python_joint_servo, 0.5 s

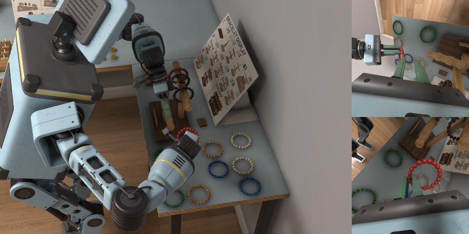R joints 120 73 -105 119 -69 47 -102, 449 -237 140, 16 62 -77, 64 53 56, 11. L joints 109 10 -75 106 -102 75 -96, 423 -124 223, 12 -52 -85, 22 85 -49, 25. Torso joints 418. Base. Camera 92 -1253 1481, 21 64 -74, 96 -29 1
right.servo_j([2.100, 1.279, -1.830, 2.081, -1.199, 0.826, -1.782])
right.gripper.move(0.011)
left.servo_j([1.902, 0.177, -1.305, 1.847, -1.780, 1.301, -1.683])
left.gripper.move(0.025)
torso.move(0.418)
base.move(0.000, 0.000, 0.000)

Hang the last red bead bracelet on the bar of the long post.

right.servo_j([2.026, 1.361, -1.753, 2.134, -0.975, 0.662, -1.936])
right.gripper.move(0.006)
left.servo_j([1.855, 0.101, -1.300, 1.784, -1.826, 1.202, -1.695])
